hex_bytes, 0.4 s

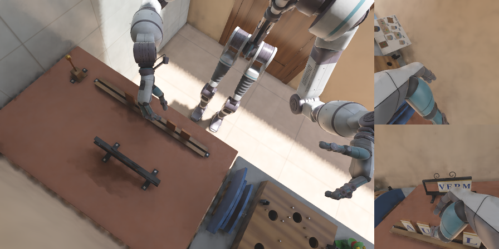R 10 834 372, 56 74 -36, -54 0 -84, 34, tips 21 31 153, 30 85 155, 6 85 154. L 510 543 90, -99 7 -11, -12 -16 98, 119, tips 21 13 152, 30 -130 154, 6 -130 154. Base. Camera 977, 14 92 35, 99 -15 0

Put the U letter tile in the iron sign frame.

80380992E800800800C948018338018007C47FF8007C0801800800800800800800000800800800800800800800800800800800800
